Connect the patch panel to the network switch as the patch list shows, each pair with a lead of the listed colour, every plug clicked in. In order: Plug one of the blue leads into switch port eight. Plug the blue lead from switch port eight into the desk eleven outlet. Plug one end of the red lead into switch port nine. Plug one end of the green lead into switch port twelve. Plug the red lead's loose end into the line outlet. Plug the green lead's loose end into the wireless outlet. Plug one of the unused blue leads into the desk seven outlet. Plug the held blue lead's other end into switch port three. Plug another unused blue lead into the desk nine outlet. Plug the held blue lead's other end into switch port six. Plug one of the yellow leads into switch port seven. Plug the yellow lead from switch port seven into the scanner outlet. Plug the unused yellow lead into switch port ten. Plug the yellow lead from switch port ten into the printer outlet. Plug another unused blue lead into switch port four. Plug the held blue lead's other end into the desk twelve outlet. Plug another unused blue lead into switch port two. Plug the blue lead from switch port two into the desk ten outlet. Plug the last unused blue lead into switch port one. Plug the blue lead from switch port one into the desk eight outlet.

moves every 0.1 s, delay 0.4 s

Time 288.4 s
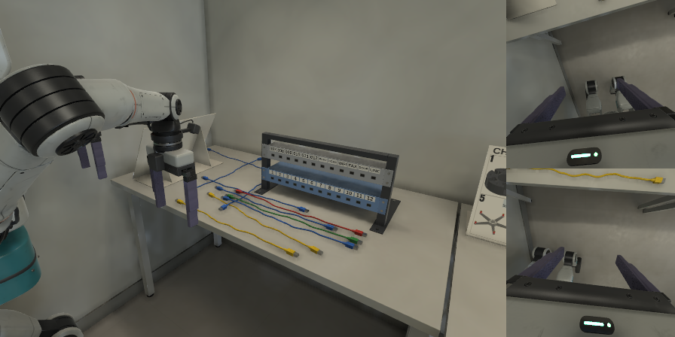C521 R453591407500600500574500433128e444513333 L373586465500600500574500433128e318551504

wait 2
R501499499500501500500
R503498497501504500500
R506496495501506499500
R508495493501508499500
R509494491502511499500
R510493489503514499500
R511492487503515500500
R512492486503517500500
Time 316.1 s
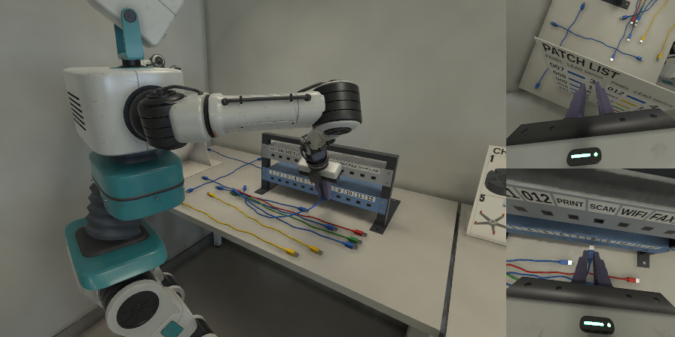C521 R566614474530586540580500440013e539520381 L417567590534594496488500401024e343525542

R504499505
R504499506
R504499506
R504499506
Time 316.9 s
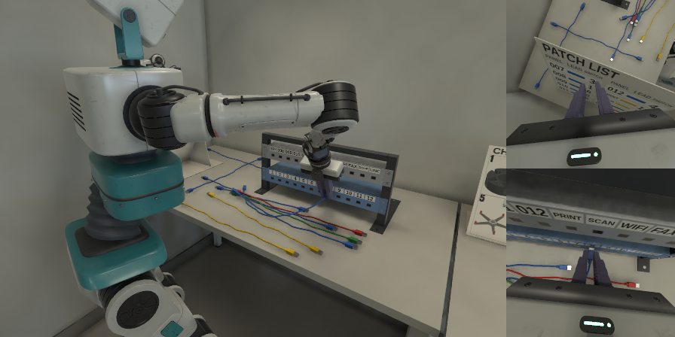C521 R568614477530587539580500440013e539521385 L417567590534594496488500401024e343525542

R506499508
R507499509
R508499510
R501500501501500499500
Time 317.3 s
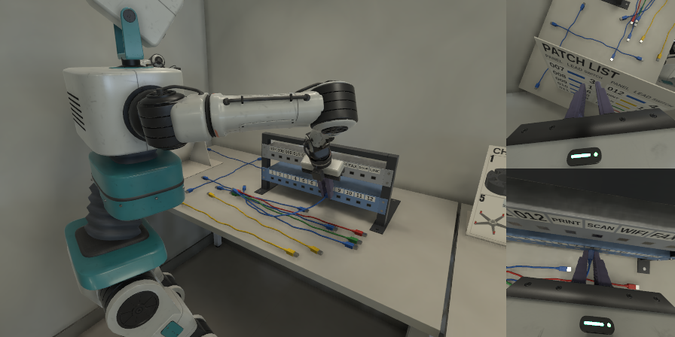C521 R569614478529587539580500440013e539521386 L417567590534594496488500401024e343525542

hold
hold
hold
hold
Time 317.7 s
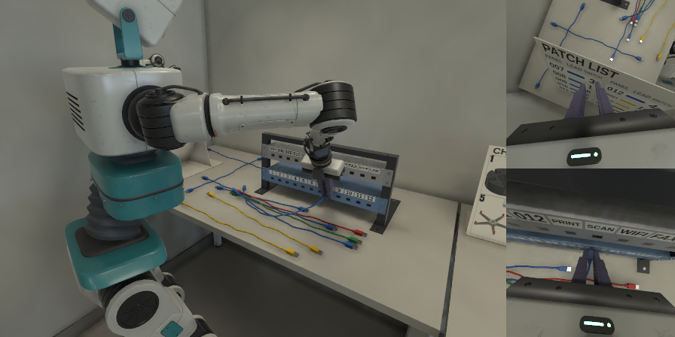C521 R569614478529588538580500440013e539521387 L416566590534594496488500401024e343525542

hold
R501499501501500499500
R500499500501500499515
R500499500501500500507
hold
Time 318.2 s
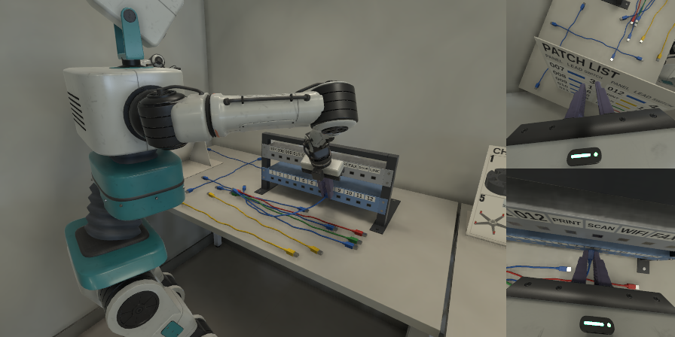C521 R569614478530587539580500440013e539521386 L417567590534594496489500401024e343525542

hold
hold
hold
R499499499
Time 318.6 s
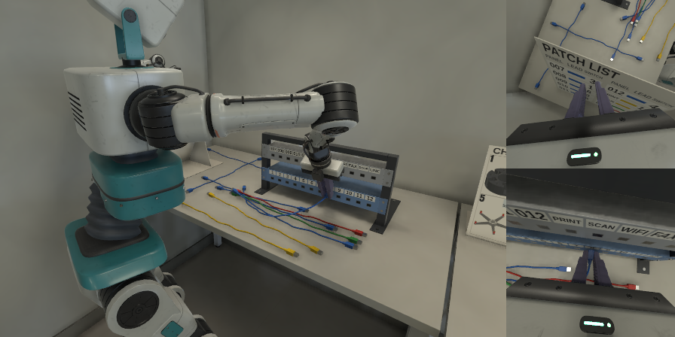C521 R569614478530587540580500440013e539521385 L417567590534594496489500401024e343525542

R498488498
R494477498500499500500
R478474499500497500500
R461478501500494500500
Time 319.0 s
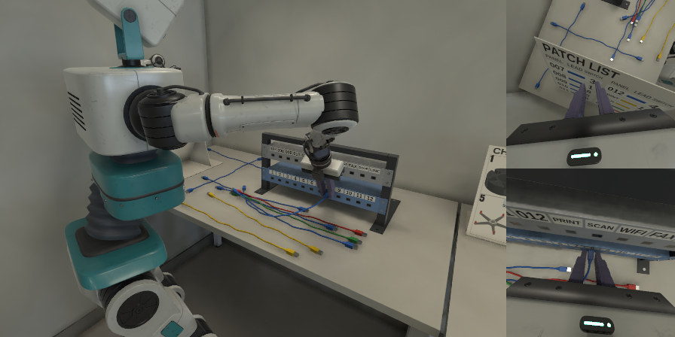C521 R569614478530587540580500440020e539521385 L417567590534594496488500401024e343525542

R452488511500491500500
R449498522499488500500
R449505531499486500500e499498530
R452507535500486500500e497499536
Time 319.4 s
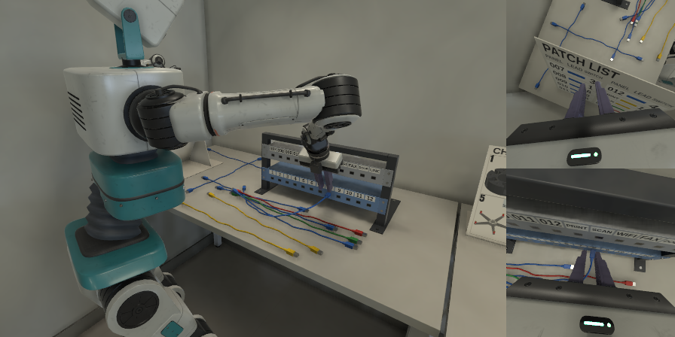C521 R564606478529586541581500442020e539517382 L417567590534594496488500401024e343525542

R454509536500485500500
R454509536500484501503
R454508537500484501500
R455508537501484500500
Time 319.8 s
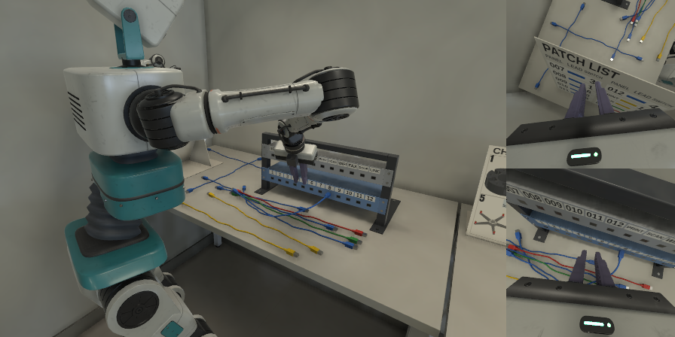C521 R543603486522587545590500456020e538515388 L417567590534594496489500401024e343525542

R455508537501485500500
R455508536500487500500
R457509535500489500500e481507538
R461510532501491500500
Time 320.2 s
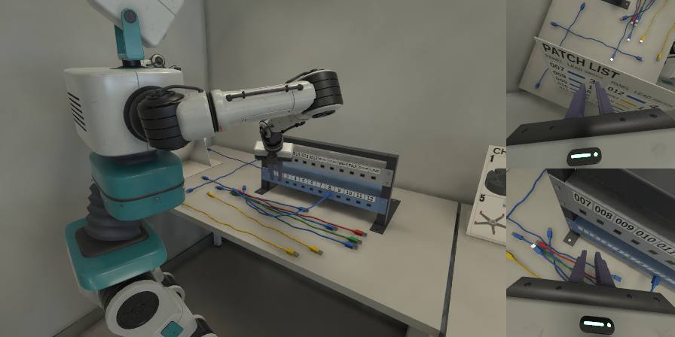C521 R522607503511587548598500479020e536517405 L417567590534594496489500401024e343525542

R471512523501494500500
R482511514500496500500
R492508506
R498503502
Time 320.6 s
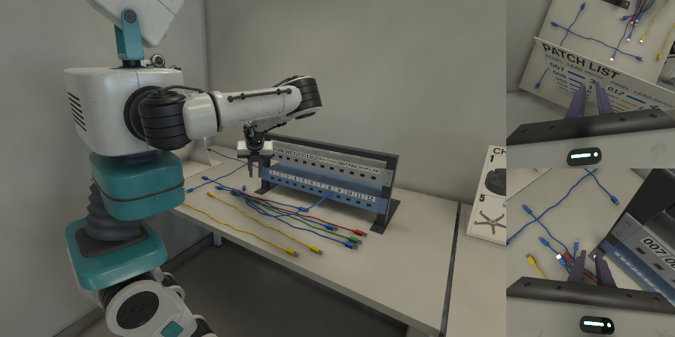C521 R503611519501587550600500499023e529521422 L417567590534594496489500401024e343525542

hold
R501500500
hold
hold
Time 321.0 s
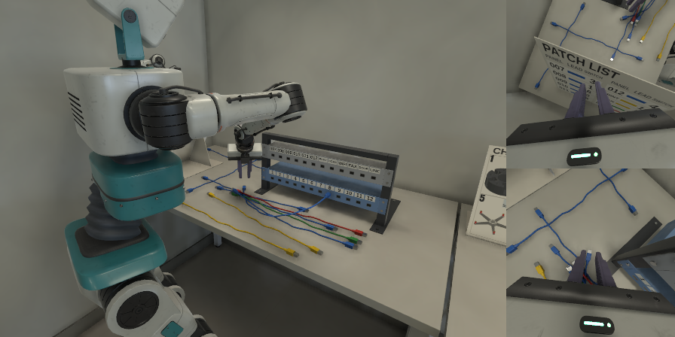C521 R493616526497587549600500506023e523525431 L417567590534594496488500401024e343525542

hold
R503499489500502500493
R506498478499506500500
R509498476498516501500
R509499479496526501500
R507500482494530501500
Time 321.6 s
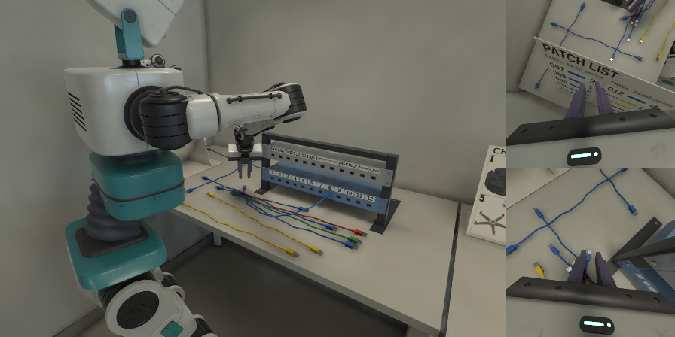C521 R494616526497587550600500506023e523525431 L417567590534594496488500401024e343525542

R506499483494531501500
R506499483495532502500
R506500484495532503500
R505500485495531504500
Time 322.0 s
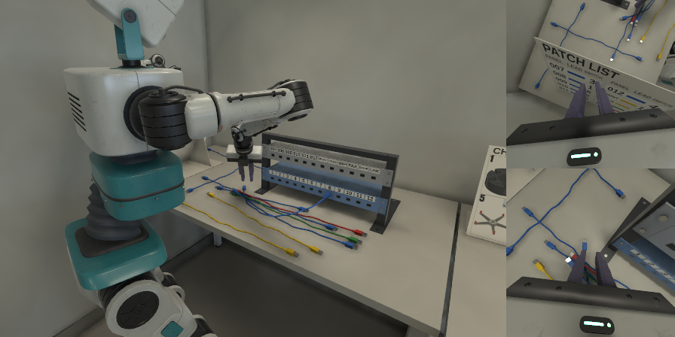C521 R497615516508588546598501482023e526523427 L417567590534594496488500401024e343525542

R504500485496531504500
R503500485497531504500
R503500485497531504500
R503500486498531505500
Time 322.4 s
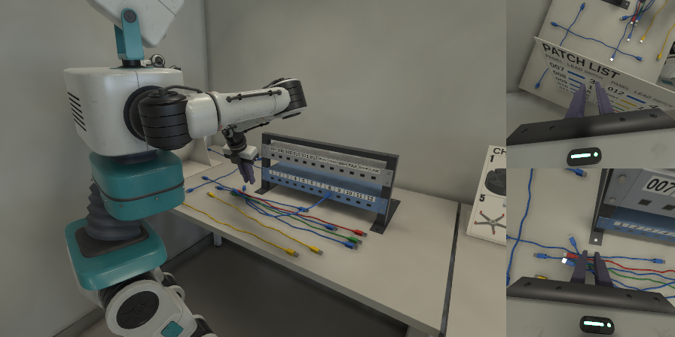C521 R500615509524592531579500438016e523523431 L417567590534594496489500401024e343525542

R502500486498531505500
R502501486499531505500
R501500487500531505500
R502500486500531506500
